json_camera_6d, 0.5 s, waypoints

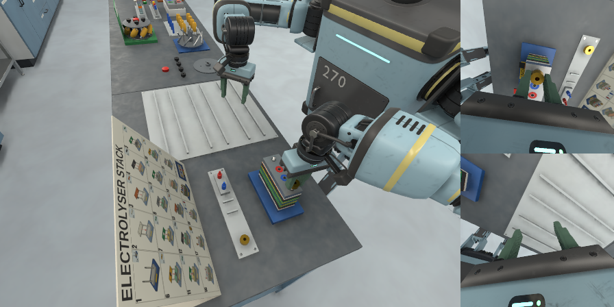R 12 -197 737, -6 65 75, -91 -35 23, 65. L 172 77 567, -6 65 76, -95 20 -24, 26. Base. Camera 619, 6 -64 -76
{"right": {"position": [0.012, -0.197, 0.737], "rotation": [-0.415, 0.671, -0.614, -0.908, -0.350, 0.231], "gripper": 0.065}, "left": {"position": [0.172, 0.077, 0.567], "rotation": [0.307, 0.738, -0.601, -0.950, 0.199, -0.241], "gripper": 0.026}, "base": [0.000, 0.000, 0.000]}

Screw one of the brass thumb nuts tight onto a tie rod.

{"right": {"position": [0.012, -0.197, 0.737], "rotation": [-0.415, 0.671, -0.614, -0.908, -0.350, 0.231], "gripper": 0.065}, "left": {"position": [0.172, 0.082, 0.573], "rotation": [0.305, 0.738, -0.602, -0.950, 0.197, -0.240], "gripper": 0.020}, "base": [0.000, 0.000, 0.000]}
